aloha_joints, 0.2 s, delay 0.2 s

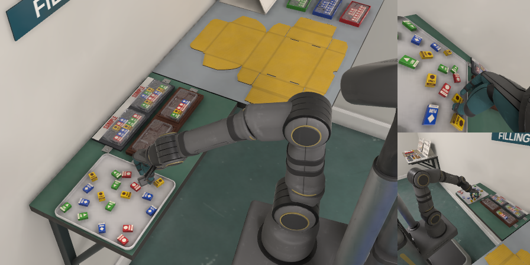R joints -5 -4 1 128 -44 33 72, 446 -18 820, 0 0 -100, 83 -55 0, 13, tips 12 21 105, 12 57 105, 5 37 62. Torso joints 374. Base. Camera 72 717 1829, 21 -66 -72, -95 -31 1
[-0.086, -0.062, 0.014, 2.242, -0.772, 0.576, 1.261, 0.16, 0.012, 0.021, 0.105, 0.012, 0.057, 0.105, 0.005, 0.037, 0.062, 0.374, 0.000, 0.000, 0.000]

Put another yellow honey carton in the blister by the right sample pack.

[-0.084, -0.050, 0.016, 2.246, -0.791, 0.563, 1.282, 0.13, 0.012, 0.024, 0.105, 0.012, 0.055, 0.105, 0.006, 0.037, 0.062, 0.374, 0.000, 0.000, 0.000]
